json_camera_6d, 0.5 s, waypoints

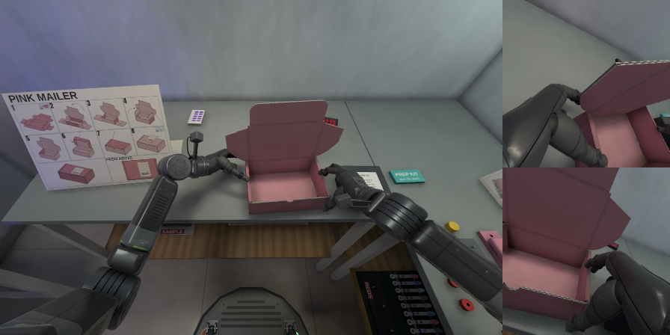R 215 65 617, -31 36 88, 8 -91 40, 93, tips 15 -7 124, 24 101 125, 6 101 125, -10 40 66, -22 39 60. L -15 0 675, 91 36 21, -3 57 -82, 96, tips 16 10 123, 24 -101 126, 6 -103 126, -10 -40 66, -22 -39 60. Base. Head 0 50. Camera 1378, 0 -62 -79
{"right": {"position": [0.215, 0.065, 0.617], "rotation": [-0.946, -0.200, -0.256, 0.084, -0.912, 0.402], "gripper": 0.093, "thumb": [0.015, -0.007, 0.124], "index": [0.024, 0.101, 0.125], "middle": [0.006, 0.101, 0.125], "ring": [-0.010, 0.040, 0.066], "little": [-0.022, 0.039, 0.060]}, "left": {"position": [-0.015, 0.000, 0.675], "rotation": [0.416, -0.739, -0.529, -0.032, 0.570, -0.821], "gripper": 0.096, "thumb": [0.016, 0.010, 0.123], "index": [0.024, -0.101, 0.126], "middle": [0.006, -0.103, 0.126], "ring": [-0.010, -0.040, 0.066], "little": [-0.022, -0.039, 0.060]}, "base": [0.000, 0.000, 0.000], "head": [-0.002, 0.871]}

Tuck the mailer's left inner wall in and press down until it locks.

{"right": {"position": [0.213, 0.066, 0.624], "rotation": [-0.945, -0.212, -0.249, 0.099, -0.911, 0.401], "gripper": 0.065, "thumb": [0.015, 0.007, 0.125], "index": [0.023, 0.086, 0.125], "middle": [0.006, 0.086, 0.125], "ring": [-0.010, 0.040, 0.066], "little": [-0.021, 0.040, 0.059]}, "left": {"position": [-0.014, 0.008, 0.677], "rotation": [0.417, -0.744, -0.521, -0.042, 0.557, -0.829], "gripper": 0.070, "thumb": [0.015, -0.006, 0.124], "index": [0.023, -0.092, 0.125], "middle": [0.006, -0.088, 0.126], "ring": [-0.010, -0.040, 0.066], "little": [-0.021, -0.039, 0.060]}, "base": [0.000, 0.000, 0.000], "head": [-0.005, 0.870]}
